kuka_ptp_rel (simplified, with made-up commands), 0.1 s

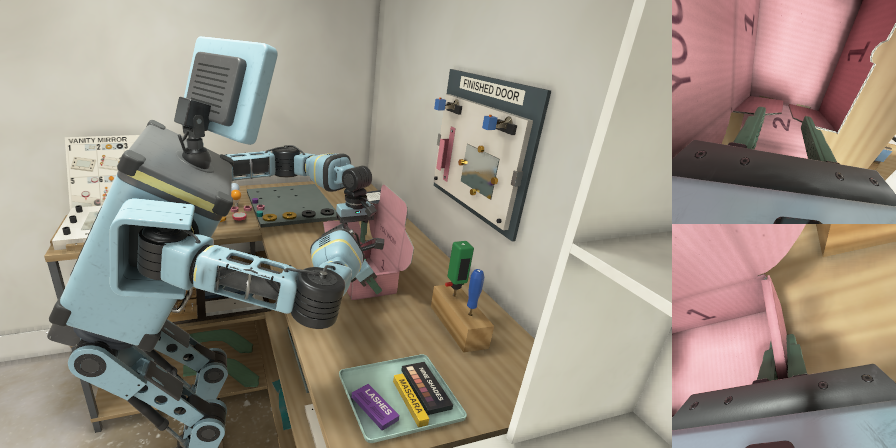R joints 110 29 -92 104 46 -75 76, 593 -89 850, 58 5 -82, 9 -100 0, 10. L joints 118 24 -86 82 88 -93 -27, 574 115 903, 0 -1 -100, -100 -9 0, 51. Torso joints 368. Base. Camera 237 -1100 1549, 20 88 -43, 98 -20 4

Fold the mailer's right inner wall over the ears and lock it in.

R: PTP_REL {A1 0.23, A2 -0.01, A3 0.22, A4 0.22, A5 0.22, A6 -0.33, A7 -0.01}
R: GRIP(6.8)
L: PTP_REL {A1 1.48, A2 0.74, A3 1.50, A4 0.70, A5 1.23, A6 -1.64, A7 2.11}
L: GRIP(47.2)
